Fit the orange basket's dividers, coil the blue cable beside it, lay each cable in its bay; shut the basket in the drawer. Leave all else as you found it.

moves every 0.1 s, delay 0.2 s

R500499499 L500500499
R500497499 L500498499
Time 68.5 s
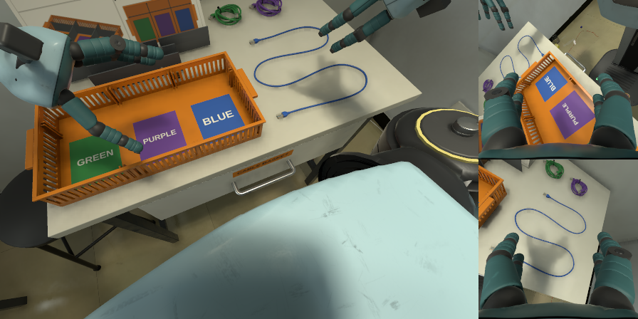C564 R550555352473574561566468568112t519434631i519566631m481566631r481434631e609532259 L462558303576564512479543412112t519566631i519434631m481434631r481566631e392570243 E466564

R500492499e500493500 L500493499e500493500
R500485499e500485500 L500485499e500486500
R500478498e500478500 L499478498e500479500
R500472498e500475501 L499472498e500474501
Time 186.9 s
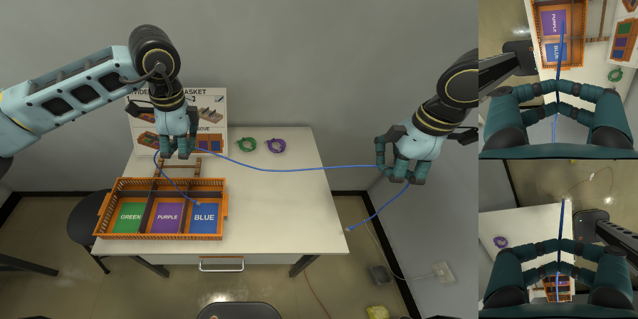C552 R578594317500600500490500401000t519496610i519508610m481506610r481494610e622550255 L465594331500600500508500600000t519504610i519493610m481494610r481506610e400554293 E500552

hold
hold
hold
hold
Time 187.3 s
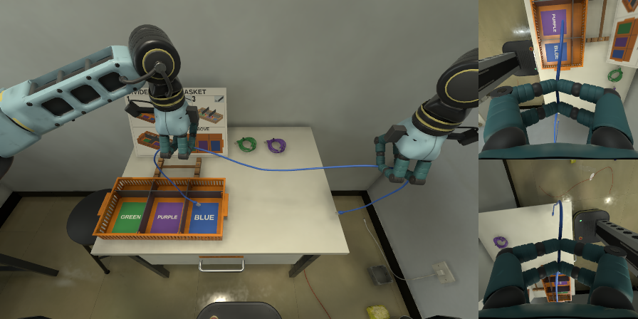C552 R578594317500600500490500401000t519496610i519508610m481506610r481494610e622550255 L465594331500600500508500600000t519504610i519493610m481494609r481506610e400554293 E500552

hold
hold
hold
hold
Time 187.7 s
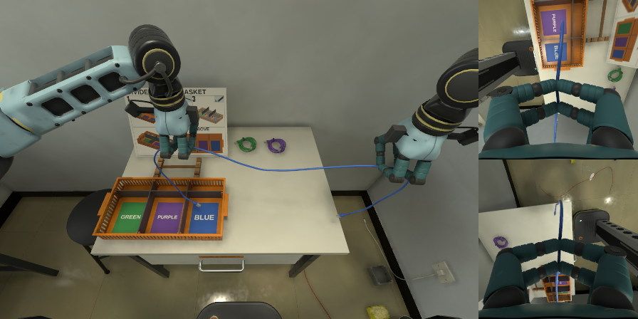C552 R578594317500600500490500401000t519496610i519508610m481506610r481494610e622550255 L465594331500600500508500600000t519504610i519493610m481494610r481506610e400554293 E500552

hold
hold
hold
hold
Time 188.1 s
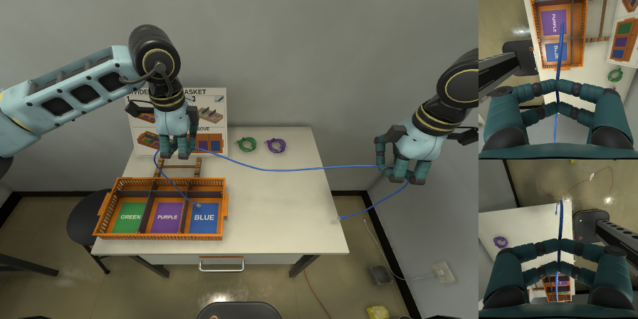C552 R578594317500600500490500401000t519496610i519508610m481506610r481494610e622550255 L465594331500600500508500600000t519504610i519493610m481494610r481506610e400554293 E500552

hold
hold
hold
hold
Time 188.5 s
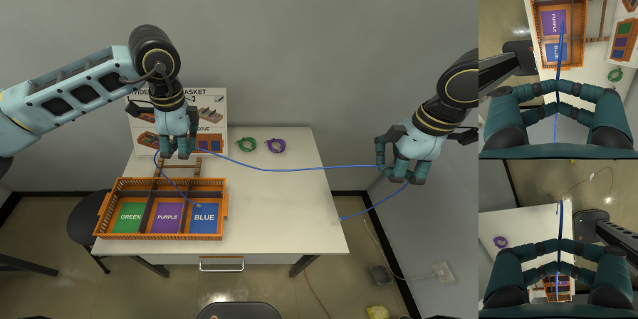C552 R578594317500600500490500401000t519496610i519508610m481506610r481494610e622550255 L465594331500600500508500600000t519504610i519493610m481494610r481506610e400554293 E500552

hold
hold
hold
hold
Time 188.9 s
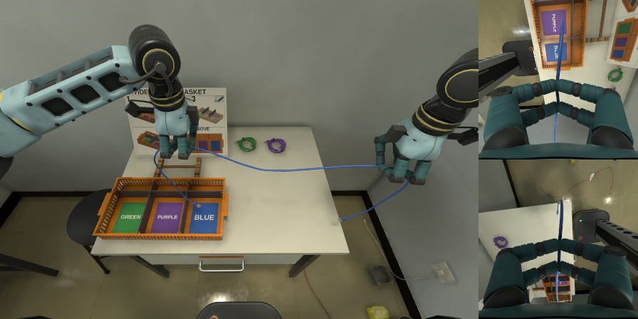C552 R578594317500600500490500401000t519496610i519508610m481506610r481494610e622550255 L465594331500600500508500600000t519504610i519493610m481494610r481506610e400554293 E500552

hold
hold
R499505501498501502500 L499501499504497502500
R499511504495503503500 L499503499507494504500
R499518507492505505500 L499506500511490506500
